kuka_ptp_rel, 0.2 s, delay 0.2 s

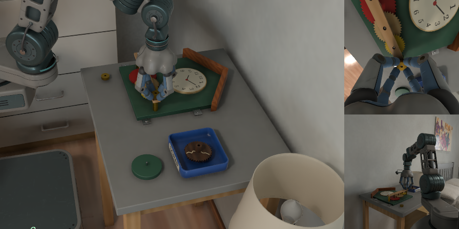R joints 35 -9 10 109 0 61 39, 509 -250 68, 0 0 -100, 42 -91 0, 19, tips 0 -19 156, 19 0 156, 0 19 156, -19 0 157. Torso joints 509. Base. Camera 256 -1266 937, 21 71 -67, 97 -25 4

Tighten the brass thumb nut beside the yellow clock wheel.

PTP_REL {A1 -1.51, A2 2.41, A3 -0.64, A4 0.85, A5 -0.09, A6 -0.78, A7 9.87}
GRIP(4.4)
SET_thumb({thumb_x 0.0, thumb_y -7.6, thumb_z 5.7})
SET_index({index_x 8.7, index_y 0.0, index_z 8.8})
SET_middle({middle_x -1.0, middle_y 8.0, middle_z 7.9})
SET_ring({ring_x -8.9, ring_y 0.0, ring_z 8.9})
